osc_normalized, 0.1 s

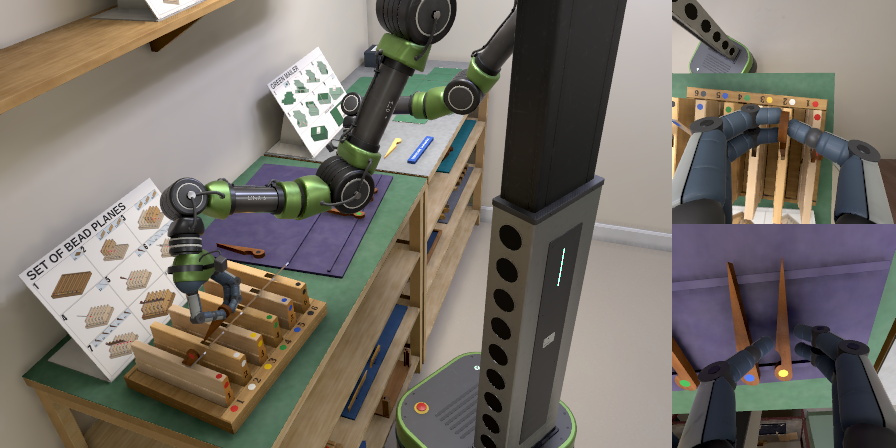R 523 73 44, 2 -3 -100, 57 -82 3, 22, tips 0 -20 145, 12 19 147, -12 19 147. L 51 744 215, -35 -25 -90, -43 90 -8, 2, tips 0 10 128, 12 -9 130, -12 -9 130. Base. Camera -782 1038 972, 69 -47 -55, -60 -80 -8

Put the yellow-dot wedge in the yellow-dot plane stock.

[0.000, 0.003, -0.022, 0.000, 0.000, 0.000, 0.64, 0.000, 0.000, 0.000, 0.000, 0.000, 0.000, 0.000, 0.000, 0.000, -0.010, 0.000, -0.007, 0.000, 0.001, -0.006, 1.00, 0.000, 0.000, 0.000, 0.000, 0.000, 0.000, 0.000, 0.000, 0.000, 0.000, 0.000, 0.000]
